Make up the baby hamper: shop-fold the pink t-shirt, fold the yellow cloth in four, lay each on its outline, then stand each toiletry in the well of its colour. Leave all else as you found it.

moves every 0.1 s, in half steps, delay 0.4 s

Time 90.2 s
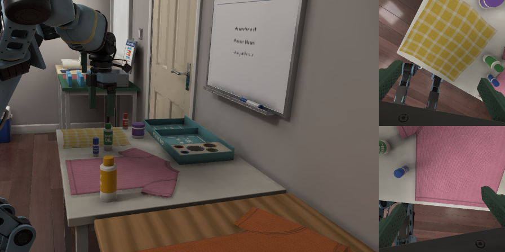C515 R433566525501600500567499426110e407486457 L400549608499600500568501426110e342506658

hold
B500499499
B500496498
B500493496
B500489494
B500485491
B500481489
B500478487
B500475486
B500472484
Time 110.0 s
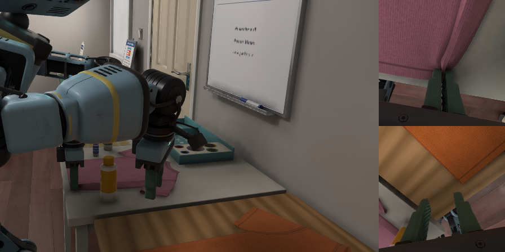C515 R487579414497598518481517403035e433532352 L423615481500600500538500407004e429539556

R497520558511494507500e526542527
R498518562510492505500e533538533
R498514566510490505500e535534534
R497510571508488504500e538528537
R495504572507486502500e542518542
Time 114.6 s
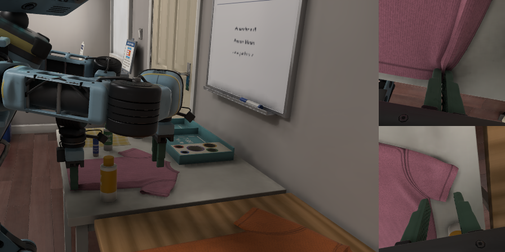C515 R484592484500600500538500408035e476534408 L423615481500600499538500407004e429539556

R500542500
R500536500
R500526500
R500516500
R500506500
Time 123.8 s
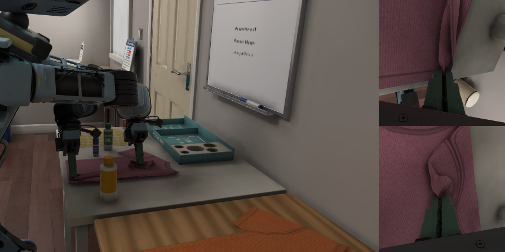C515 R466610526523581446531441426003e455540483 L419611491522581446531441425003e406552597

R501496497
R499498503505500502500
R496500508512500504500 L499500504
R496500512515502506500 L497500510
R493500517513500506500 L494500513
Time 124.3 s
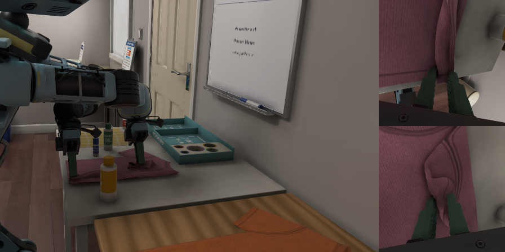C515 R467609525523581446531441426017e456540482 L419610490522581446531441425017e407552596

R491500522513500506500 L493502515
R488500525513500506500 L491502518
R490500525513500506500 L491502518
R490502525513500506500 L493502517
R491502522512502504500 L493500517
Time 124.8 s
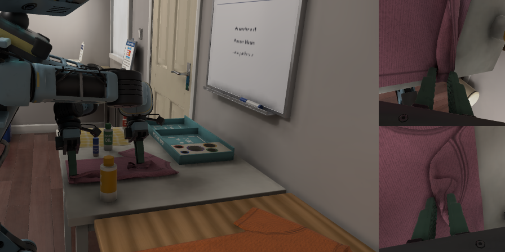C515 R466609528519587454533450420017e458539480 L418610492522581446531441425017e406551598

R492500520512502504500 L494500515e491490511
R493500515515500506500 L495500510
R495500510513500506500 L498502507
R499500504508500504500e507494491
hold
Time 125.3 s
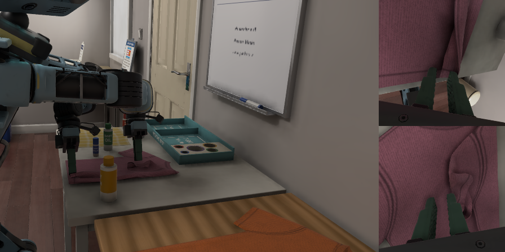C515 R463610534515592463535461415017e458539480 L416611497522581446531441425017e401550602

hold
hold
R500496500504500501505 L498496501507500502504
R500490500507500502509 L499492503515500506508
R502482499508500504500 L499484503517500507500
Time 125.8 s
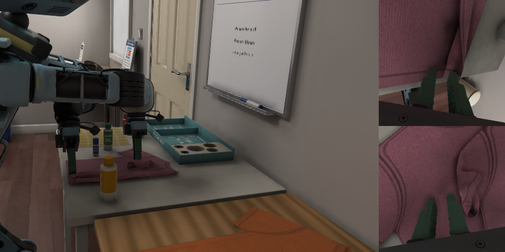C515 R462610536511595472536469412017e460539477 L416611498522581446531441425017e400549604

R502478499508500504504 L499482503517500507505
R499480498510500503500 L499482503517502507500
R501486496510500503510 L499486503520502508510
R505494490510500505500 L498490501522500509500
R509498484513500506510 L501492497525500510510e544460449
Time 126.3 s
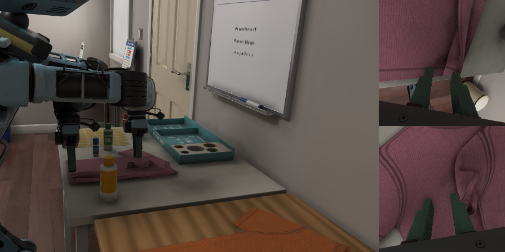C515 R462608536510596475537473411026e462538475 L416609499520586453533449421025e405545600

R513500476513500506500 L505496490525500510500e545462442
R517500469513500506510 L507496485525500510509
R518500466513500506500 L507498483525500512500
R517500469513500506510 L507496483525500512510
R514500474513500506500e519498451 L506498485527500510500
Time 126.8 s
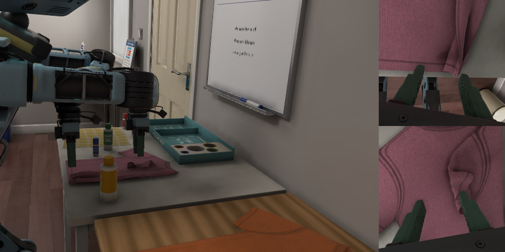C515 R463604534506599486538485409050e467536467 L416605499512595472536470412050e415535591

R510502480512502504500 L503500490524500509500
R506506487 L502504493515500506500
R502512495503500501500 L502512495505500502500
R501520497 L501520497
R501524497 L501524497
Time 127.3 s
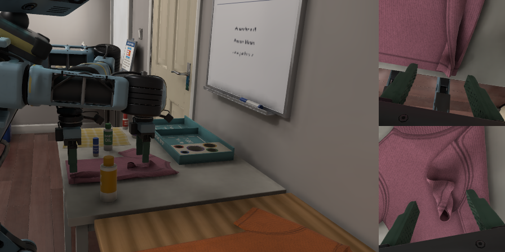C515 R468604526501600498538498408070e474537452 L417605495502600496537496407069e425529573

R501522497 L501522497
R499518498 L502516499
R498512501 L501508502
R499504504 L499504503
R499500509 L498502505
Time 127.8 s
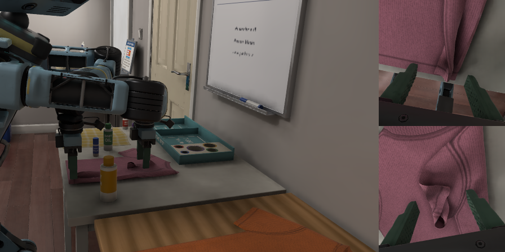C515 R468608524500600500538500408070e475539449 L418609494500600500538500407069e427530567

R495500510 L496502508
R493500515 L496502512
R491500518 L494500513
R490502520 L493500515
R489502523 L493500517
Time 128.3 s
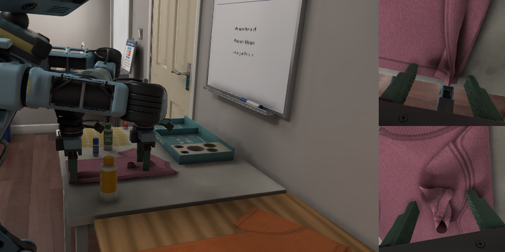C515 R468611525500600500538500408070e474541450 L417611494500600500538500407069e427532567

R488500525 L493500517
R488500525 L491500518
R488502525 L492502520
R488502527 L493502522
R486500528e487496530 L490500520
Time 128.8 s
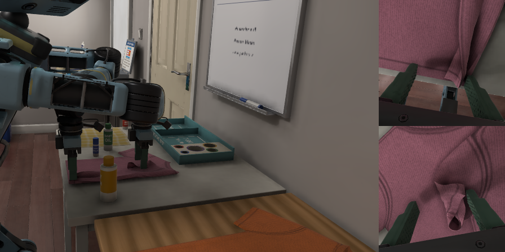C515 R465611530500600500538500408070e473542455 L416611498500600500538500407069e426532571

R486500528 L490500520
R488500527 L492500520
R488500525 L492502520
R487500524 L493500517
R489500523 L493500517
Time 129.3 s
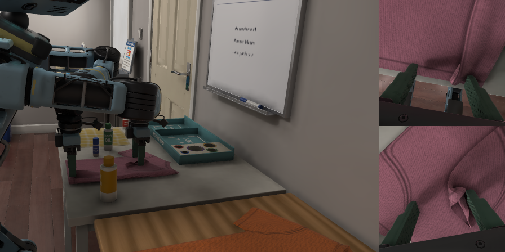C515 R462611538500600500538500408070e470542462 L413611504500600500538500407069e424531576

R489500523 L493500517e493492511
R492500520 L494502515
R493500515 L496500512
R496500512 L496500508
R495500510 L498500505
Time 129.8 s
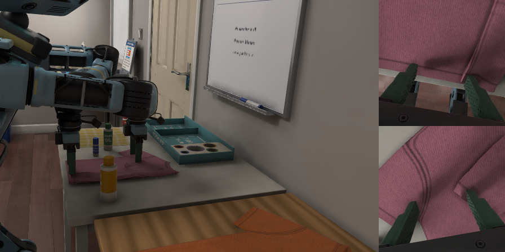C515 R459611544500600500538500408070e466543468 L412612509500600500538500407069e421531581

L498500505
hold
R500500500
hold
hold
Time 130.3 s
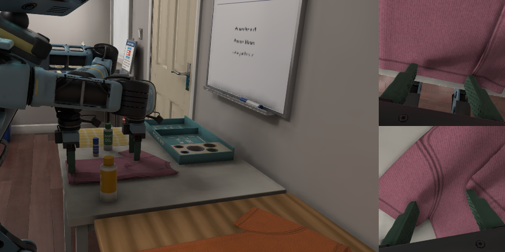C515 R457612548500600500538500408070e463543472 L410612511500600500538500407069e420530583

R502488493500500500497 L502488499500500500497
R507474483 L503476501500500500494
R513458470498500501496 L504460505
R514450461498500501493e526466466 L505450507500500500496
R515448457e529462456 L507446508
R515452450501500502497 L510450509
R514462444 L512456517
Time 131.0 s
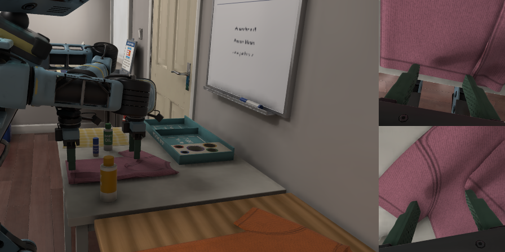C515 R458609546500600500538500408067e465542470 L411609511500600500538500407063e420528584

R514468438498500501497 L516462526500498500494
R513474428 L519464538e466470537
R512474418500500500497 L525464546e459470546
R510478412500500500500e515490450 L527464554e451476549
R510480412500500500497e515484416 L528468556500502500494e449482547
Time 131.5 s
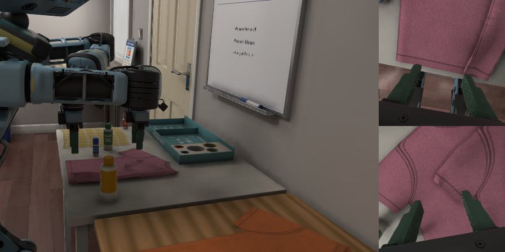C515 R462596534500600501538501407057e472534458 L413596514500600500538500407059e416519589

R508482419e512484418 L525470555
R507484428500500500497e505486430 L523474549
R503492448 L517484536
R503492467 L512490523
R500498483 L506496513
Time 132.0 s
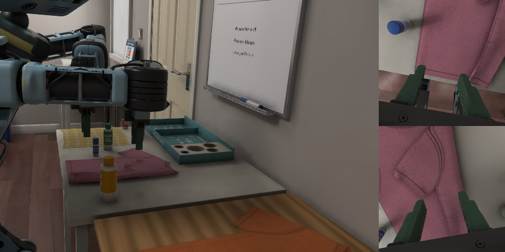C515 R464590515500600499538499408048e478530437 L419587525500600500538500408048e404512601

L502498506500498500497
hold
hold
hold
hold
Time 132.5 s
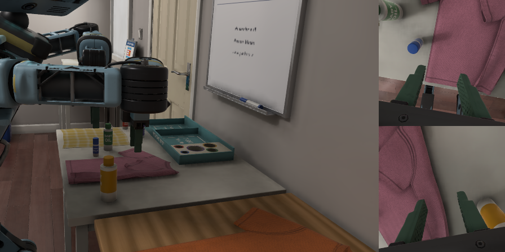C515 R465587500500600500538500408045e479528424 L424582535500600500538500407047e397511607

R491500499500500500497 L506500506
R480502496500500500494 L515500518500502500495
R462502494 L526500533
R446504491500500500496 L537500544
R435504491 L546500552
R426504490498500501497 L549500557502500499495
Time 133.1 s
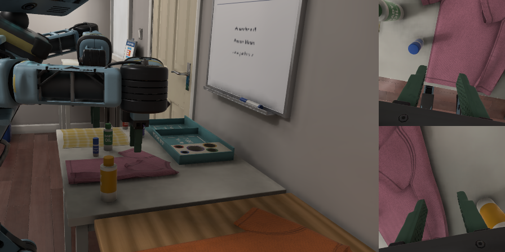C515 R464587500500600500538500408042e479528424 L424582536500600500538500408044e397511607

R423506493e500498525 L549500557e484500508
R426506494501500502496e498498530 L547500556
R432506498 L540498548
R438508505 L531500536
R444510515 L526506525
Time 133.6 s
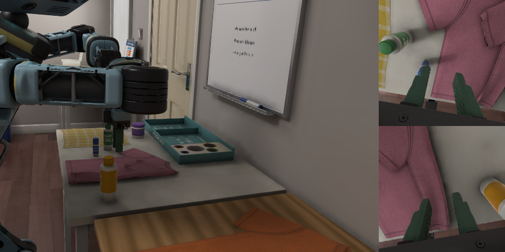C515 R450588498500600500538500407032e479529427 L434582548500600500538500407034e392513611

R447512525 L519512519500500500497
R445518538 L515520514
R443522549 L515526512
R441524556 L515534512
R441524561 L513538512
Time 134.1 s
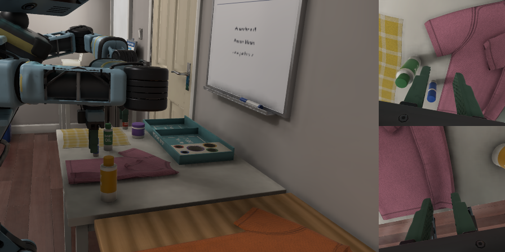C515 R432590499500600500538500407028e478530437 L444583559500600500538500407034e390514613

R441526563500500500500e462514585 L510540511
R445524561 L511536509
R454522556 L508534506
R461520547 L508530506
R471514533 L504524505
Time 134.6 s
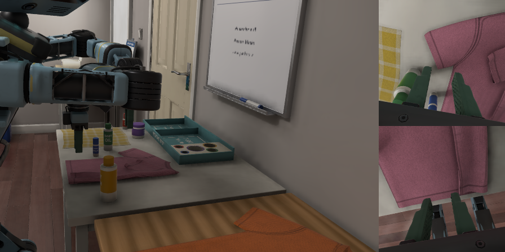C515 R417596512500600500538500407028e472535459 L448590563500600500538500407031e391519613

R480508522 L503514503e505498496
R491504511 L503506501e505498496
Le500500500
hold
hold
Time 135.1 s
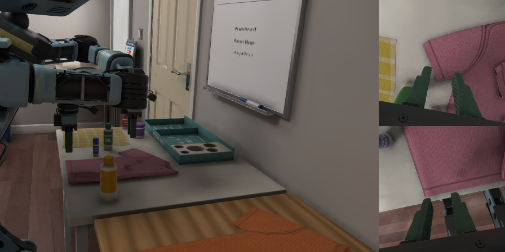C515 R405602526500600500538500408028e462539475 L450599564500600500537500407031e393523612

R500504500 L500506500
R500508500 L500512500
R503514501 L500520500
R503520501 L497526499
R503524501 L497530499
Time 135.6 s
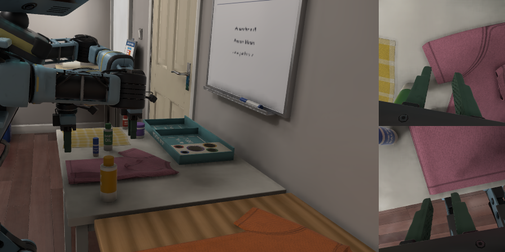C515 R404602527500600500538500407028e461539476 L451600565500600500537500407031e393523612

R500524500 L500532500
R500524500 L500532500
R503522501 L500528500
R503516501 L502520499
R502512499 L500514500500498500500
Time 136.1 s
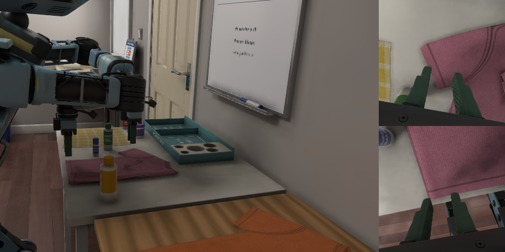C515 R405607528500600500538500407028e461541476 L450605565500600500537500407031e394526612

R500506500 L500508500
hold
hold
hold
L500500500
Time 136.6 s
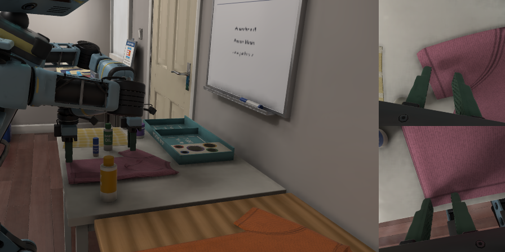C515 R405612528500600500538500408028e460544476 L450612564500600500538500407031e395530611

R500504500 L500504500
R500506500 L500506500
R500506500 L500506500
R500504500 L500506500
R500506500 L500508500
R500506500 L500508500
R500506500 L500506500
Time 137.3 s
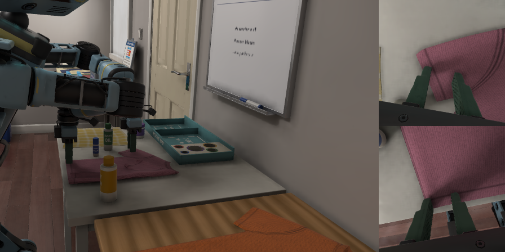C515 R405613528500600500538500408028e460545476 L450613565500600500538500408031e395530611

R500506500 L500506500
R500506500 L500506500
R500506500 L500508500
hold
hold
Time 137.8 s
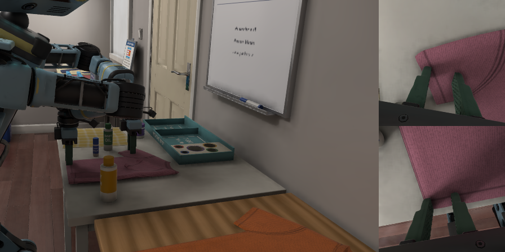C515 R405614528500600500538500408028e460546476 L450615565500600500538500408031e395531611

hold
R500506500500500500496 L500506500500500500496
R501504497 L501506497
R502504495500500500496 L501506496500500500495
R502506495 L501506496
R502506495500500500497 L501506496498500501496
L502506493
